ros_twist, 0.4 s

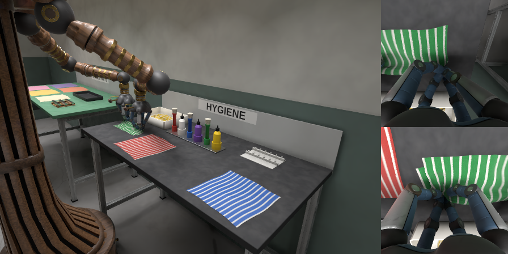R 571 -7 19, 0 0 -100, 71 71 0, 4, tips 0 -24 173, 24 -4 176, 6 0 179, -2 -9 180. L 568 182 34, 0 0 -100, -71 71 0, 0, tips 0 3 180, 15 0 172, 4 -11 174, -9 -7 183. Base. Camera -206 -1243 529, 66 67 -33, 72 -70 2

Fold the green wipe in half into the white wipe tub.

right_twist: {linear: {x: 0.001, y: 0.002, z: 0.015}, angular: {x: 0.00, y: 0.00, z: 0.00}}
right_gripper: {position: 0.000}
right_thumb: {thumb_x: 0.000, thumb_y: 0.000, thumb_z: 0.000}
right_index: {index_x: 0.000, index_y: 0.000, index_z: 0.000}
right_middle: {middle_x: 0.000, middle_y: 0.000, middle_z: 0.000}
right_ring: {ring_x: 0.000, ring_y: 0.000, ring_z: 0.000}
left_twist: {linear: {x: 0.000, y: 0.000, z: 0.000}, angular: {x: 0.00, y: 0.00, z: 0.00}}
left_gripper: {position: 0.000}
left_thumb: {thumb_x: 0.000, thumb_y: 0.000, thumb_z: 0.000}
left_index: {index_x: 0.000, index_y: 0.000, index_z: 0.000}
left_middle: {middle_x: 0.000, middle_y: 0.000, middle_z: 0.000}
left_ring: {ring_x: 0.000, ring_y: 0.000, ring_z: 0.000}
cmd_vel: {linear: {x: 0.000, y: 0.000}, angular: {z: 0.000}}
